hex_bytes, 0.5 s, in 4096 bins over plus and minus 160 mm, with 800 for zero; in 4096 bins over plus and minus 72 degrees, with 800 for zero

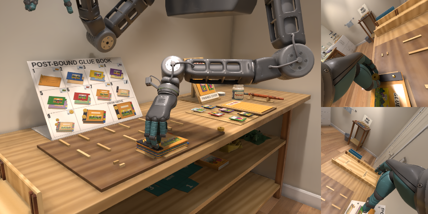R -330 -100 831, 0 100 0, -69 0 -73, 96, tips 15 -12 123, 21 106 124, 4 106 125, -13 107 122. L -11 280 702, 1 100 0, 35 0 94, 19, tips 16 -30 124, 23 -64 125, 7 -64 125, -10 -40 63. Base. Camera 333, 0 24 97, 100 0 0

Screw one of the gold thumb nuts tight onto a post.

80080080080080080000080080080080080080080080080080080080080681080B8007F7E68F647FD7EB7F77F98267F07FE8227F18007F97C2800800800
